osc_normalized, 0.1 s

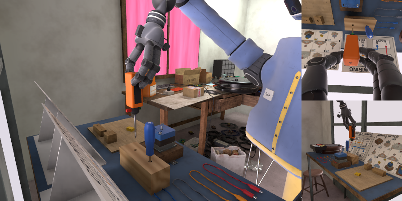R 697 81 314, 36 22 -90, -52 85 0, 36, tips 0 -31 176, 15 28 178, -15 28 178. Base. Camera 686 665 401, -6 -96 -26, -100 7 0

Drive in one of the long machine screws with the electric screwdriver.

[-0.057, -0.060, 0.082, 0.001, 0.001, -0.020, 0.72, 0.000, 0.000, 0.000, 0.000, 0.000, 0.000, 0.000, 0.000, 0.000, 0.000, 0.000, 0.000]
